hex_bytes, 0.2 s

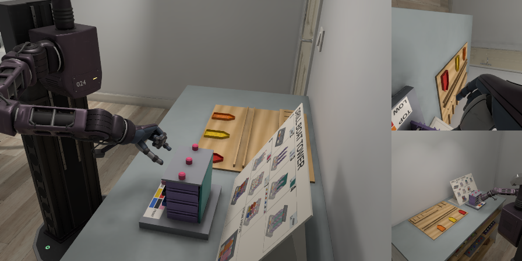R -81 488 781, 74 65 -17, 23 -1 97, 37, tips 13 5 105, 12 74 106, 6 37 62, -8 34 55, -18 33 50. Base. Camera 1419, 1 47 88, 100 -1 0

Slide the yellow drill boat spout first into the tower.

823A038748008008008A3800800800800800800800800800800800800800800800800800800
